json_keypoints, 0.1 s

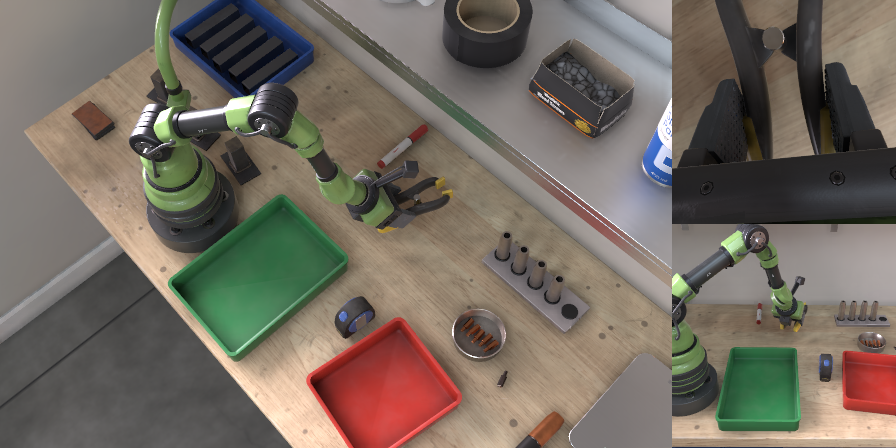R 409 -19 73, 57 26 -78, 44 -90 2, 54. Camera 430 -748 1290, -10 49 -87, 100 6 -8
{"arm": {"points": [341.2, -50.2, 167.1, 392.9, 13.9, 72.4, 425.5, -52.3, 74.1]}}

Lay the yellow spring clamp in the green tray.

{"arm": {"points": [339.6, -48.9, 172.2, 395.2, 9.6, 77.8, 422.1, -48.8, 79.3]}}
